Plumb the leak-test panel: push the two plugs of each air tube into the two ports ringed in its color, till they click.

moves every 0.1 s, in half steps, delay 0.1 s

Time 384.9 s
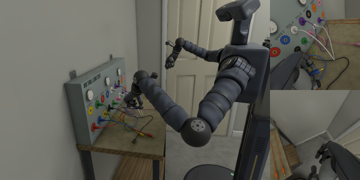C521 R564579576486585450460542582011t517528606i517566608m506543574r490540566l478539560e653561599 L498595448521598504572487432001t519465607i518443609m507455563r490457556l478459550e540579368

L492464511494440472500t501481489i504519487
L492478511498440473500t501480488i504520486
L490486513498440473500e476480524
L490490513501440473500e480464509
L487492513505438474500t502479486i505521484e486464500
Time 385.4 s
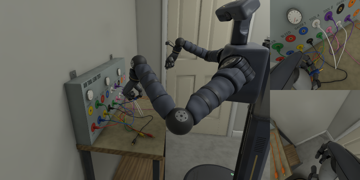C521 R564579576486585450460542582011t517528606i517566608m506543574r490540566l478539560e653561599 L497587452540590518591463481001t519465607i519443609m507455563r490457556l478459550e532573376

L485494513508438474500t502477484i505523482e489476503
L483496514510438476500e492492509
L483500517512440479500
L483502517515440479500
L482502516517438480500
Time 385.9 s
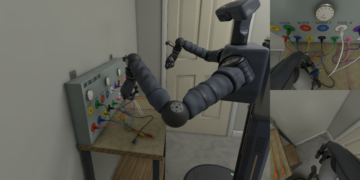C521 R564579576486585450460542582011t517528606i517566608m506543574r490540566l478539560e653561599 L492586457540577550577443527001t519465607i518443608m507455563r490457556l478459550e531572379

L480504517518438481500
L478506520518438484500
L475506520521438487500
L473508522522438488500
L471508522523438491500
